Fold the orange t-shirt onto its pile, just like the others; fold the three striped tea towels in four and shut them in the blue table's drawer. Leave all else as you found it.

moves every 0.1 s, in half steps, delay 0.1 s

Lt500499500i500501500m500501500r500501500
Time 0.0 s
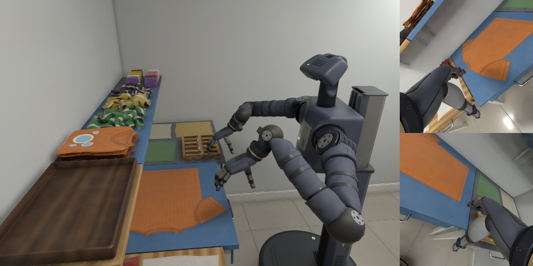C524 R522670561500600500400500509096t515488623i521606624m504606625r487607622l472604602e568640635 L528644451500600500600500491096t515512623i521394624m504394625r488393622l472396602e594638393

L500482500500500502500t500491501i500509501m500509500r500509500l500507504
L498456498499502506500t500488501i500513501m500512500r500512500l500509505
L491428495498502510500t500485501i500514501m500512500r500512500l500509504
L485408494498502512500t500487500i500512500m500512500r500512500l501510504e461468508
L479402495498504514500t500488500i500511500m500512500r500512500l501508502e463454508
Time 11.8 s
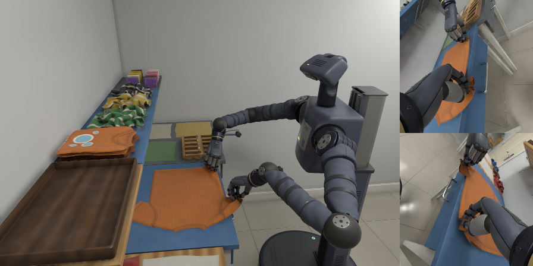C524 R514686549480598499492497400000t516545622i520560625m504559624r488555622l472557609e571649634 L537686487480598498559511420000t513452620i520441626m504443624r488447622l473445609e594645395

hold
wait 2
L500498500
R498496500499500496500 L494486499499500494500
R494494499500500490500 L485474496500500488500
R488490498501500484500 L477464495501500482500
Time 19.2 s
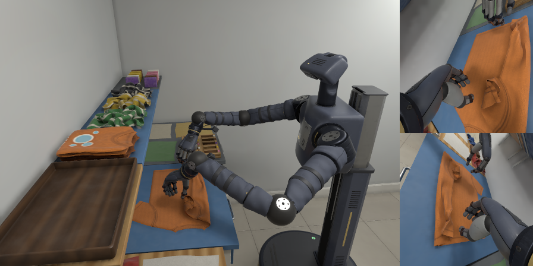C524 R484676546485599500464495407027t515527624i521569625m504569625r488569622l472571609e558646615 L476673479491600498574505433027t515474624i521432625m504432626r487432621l472430609e559647420

R541504504500486512500t500499500i500501500m500499500 L550510508495526517500t500495499i500503499m500503499
R539504502500486512500t500504500i500498500m500498500 L550512508495526517500t501492498i500505499m500503499
R537506502502486514500t499492502i500501501m500501501 L552516508495528517500t501488498i500506499m500503499
R539510502502484516500e523508533 L554518508493528517500t501492498
R539516502502484516500 L554522508491526518500t499508502i500496501m500498501
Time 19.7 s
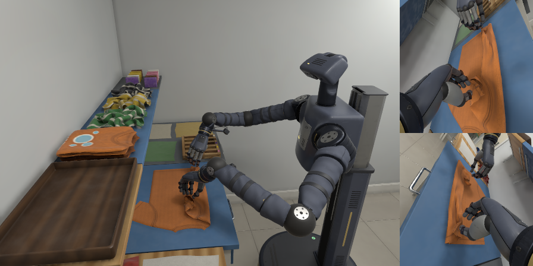C524 R494677547472596499478493403024t515529624i521568625m504568625r488569622l472571609e564650624 L490677481473596497552512416010t516463622i521439624m504436624r487433621l472431609e570648410

R535524503503484518500 L550528508491524518500t499511503
R529532502503484518500 L542532508490524516500
R512534500504490512500 L523536503494518511500
R492534499503496506500 L500536500497510505500
R479532497500498502500 L486532498
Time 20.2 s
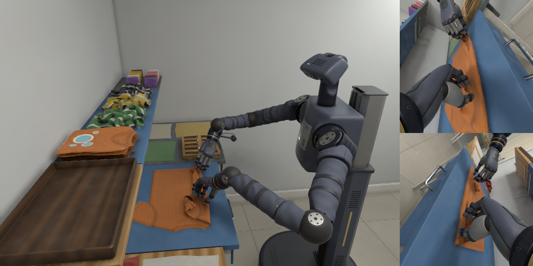C524 R500684547459591498492494401028t515525624i521568625m504568625r488569622l472571609e571655630 L500685483458591496532511406023t515472624i521434625m504434625r487433621l472431609e579649404

R475526498 L482526499
R480514499 L479514497
R484506499 L477504495
R482502499 L471502494t500501500
R476500500 L463502496
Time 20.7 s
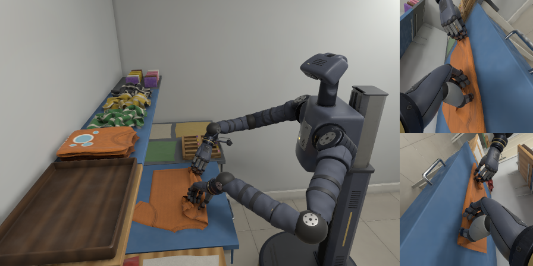C524 R495689547458591497493494400028t515525624i521568625m504568625r488569622l472571609e570657627 L495689482458591496532511406023t515472624i521434625m504434625r487433621l472431609e577651406

R471500498 L461502494
R473500498 L461502494
R475500498 L463498494
R473500498 L463496494t501502500
R471500498 L461496494
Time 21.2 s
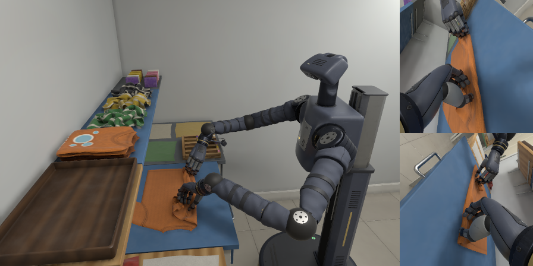C524 R487689546458591497493493400028t515525624i521568625m504568625r488569622l472571609e566656623 L483689481459591496532511406023t515472624i521434625m504434625r487433621l472431609e571652411

R471500498 L461494496500500502500
R469500499 L463496494
R467500499 L463500494t499499500
R467502497 L461502494
R465502497 L463502494
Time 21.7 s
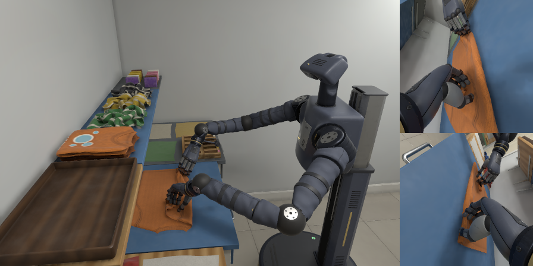C524 R479689546459591497492494400028t515525624i521568625m504568625r488569622l472571609e562655617 L472689479458591496532511406024t515473624i521434625m504434625r487433621l472431609e566653416

R465500499498504500500 L465500493502494500500
R470496501496512499500 L467498493504488499500e484494515
R472488500491520497500 L469490495508480499500e487492510
R472480500489528496500 L473480494512472498500
R476474504489530496500 L477476495514472498500
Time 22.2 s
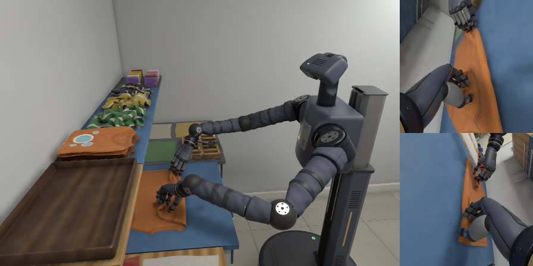C524 R470688546460592497481489402028t515525624i521568625m504568625r488569622l472571609e559653611 L463687477460592496543515411024t515473624i521434625m504434625r487433621l472431609e561652421

R480470503489526496500 L481472497512474498500
R484474502491520497500 L485474496510480498500
R488480502493514497500 L490480498506486499500
R494488501496508499500 L496490499504492499500
hold
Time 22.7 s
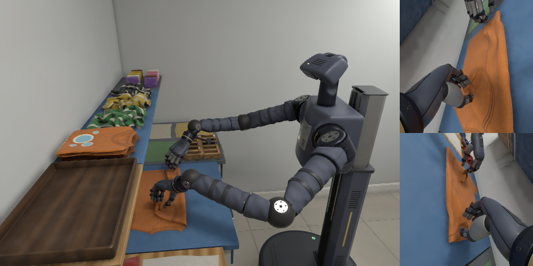C524 R465681547463593497462482409028t515525624i521568625m504568625r488569622l472571609e557651610 L459681477463593497559521422024t515473624i521434625m504434625r487433621l472431609e559651422

hold
hold
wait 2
R496496499499508496500t500492500i500509500m500509500r500508500l501508500 L501496496501492496500t500509500i500491500m500491500r500491500l500492500
R490492498497518494500t500489500i500511500m500511500r500511500l501511500 L500492490503484493500t500512500i500488500m500488500r500489500l500489500
R485490496495526493500e491484493 L502490486505478493500m500490500r500490500
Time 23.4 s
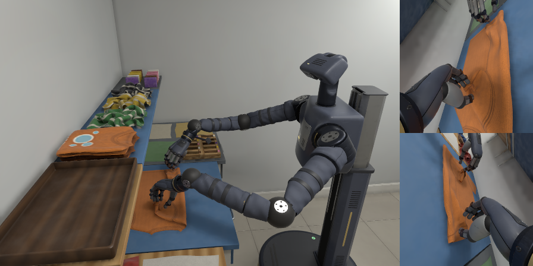C524 R464681547465593498457482412037t515521624i521573625m504573625r488573622l472576609e557650610 L459681476465593496563521426033t515477624i521429625m504429625r487428621l472426609e559651422

R483490497492530489500 L501490484507472491500
R482490499492532489500 L501490484508470489500
R482492499494532489500 L502490486508472489500l500499500
R481494497494532489500 L504494485507472491500
R483494497492532489500 L501494484507472491500
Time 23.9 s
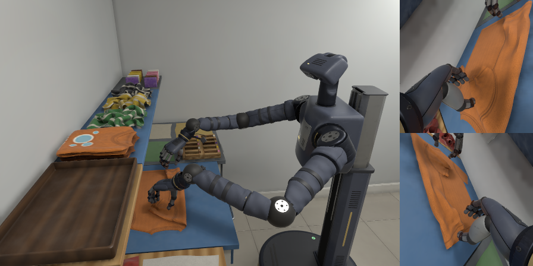C524 R460679546474597501432483429050t514514624i521579625m504579625r488580622l473582609e554646606 L460678471475597495582519446048t515485624i521422625m504422625r487421621l472419609e559650421

R483496497492532489500 L501496482508472489500
R484496499494532489500 L501496484508470489500
R484498499494532489500 L501498484507470491500
R484498499494532489500 L500498484507472491500
R485500496494532489500 L500500484506472489500
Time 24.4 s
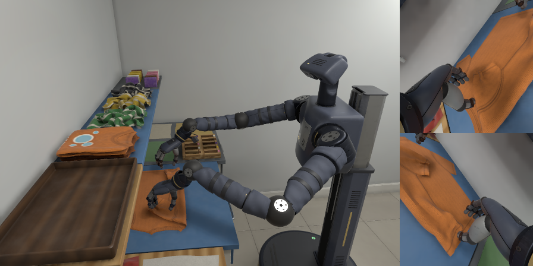C524 R456678545486599500412487455050t514514624i521579625m504579625r488580622l473582609e551643599 L460678467486599497595513473048t515485624i521422625m504422625r487421621l472419609e558649422

R483504497496532490500 L501504482506470489500
R482512499498532488500 L501512482504468489500
R483520497500532488500 L501520482502468488500
R490526498500528490500 L500528486500474490500
R494530499501520494500e497486466 L499532492501480492500e493500509
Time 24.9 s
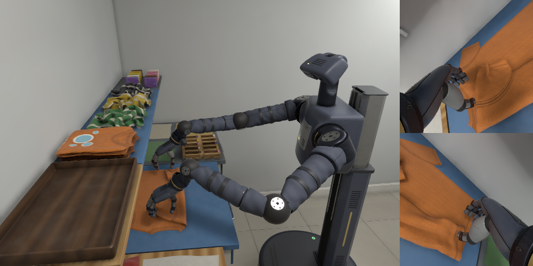C524 R452681544497600500401497484050t514514624i521579625m504579625r488580622l473582609e549639586 L461681462497600499600503502048t515485624i521422625m504422625r487421621l472419609e556649425

R498534500501510496500e499492480 L500532498
R500530502e501500492 L500528500500496498500
R500518500e502502498 L502520502
hold
hold
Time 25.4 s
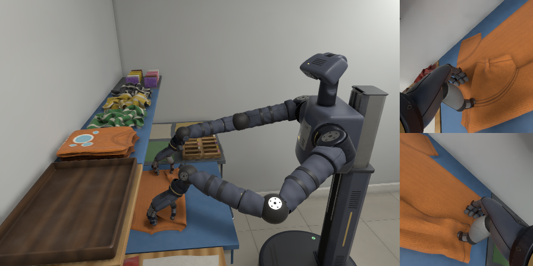C524 R451689545500600501400500491050t514514624i521579625m504579625r488580622l473582609e548637581 L461688461501600499600499510048t515485624i521422625m504422625r487421621l472419609e556651426

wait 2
L500502500
R500506500498502500500 L500506500502502502500
R500512500 L498508500
R500510500 L498504500500502502500
R500506500t501500500
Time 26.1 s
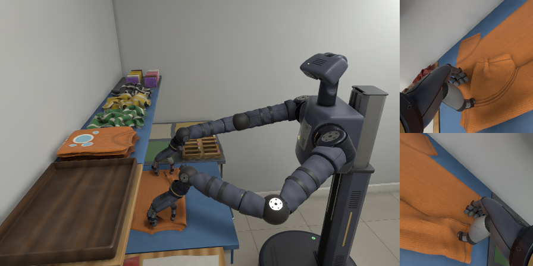C524 R451689545500600500400500492050t514514624i521579625m504579625r488580622l473582609e548638581 L461689461500600500600500509048t515485624i521422625m504422625r487421621l472419609e556651426

L500502500
Rt501498500i500503500m500503500r500502500l500502500 L502504500t501502500i500498500m500498500r500498500l500498500
R508504501t501497501 L508506501
R518504501t501495501i500504500m500504500r500504500l500503500 L514506502t501504500i500497500m500497500r500497500l500497500
R525506504t501494500i500503500m500503500 L521506503t500505501
